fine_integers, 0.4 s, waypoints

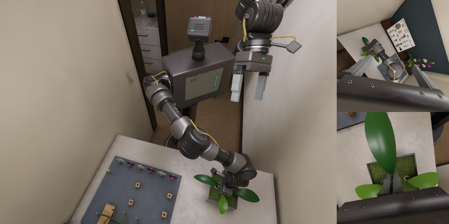R 576 -90 150, -11 -12 -99, -77 63 1, 5. L 459 -57 735, 56 -31 -77, 8 -90 43, 110. Base. Camera 684 -368 1096, -58 16 -80, 35 94 -6
57572,-9014,15014,12849,-27044,919,483,45905,-5741,73452,26149,2899,7736,11000,0,0,0

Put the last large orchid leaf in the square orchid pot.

57547,-9054,12774,12848,-27048,937,0,45923,-5733,73447,26149,2899,7735,11000,4,0,-1
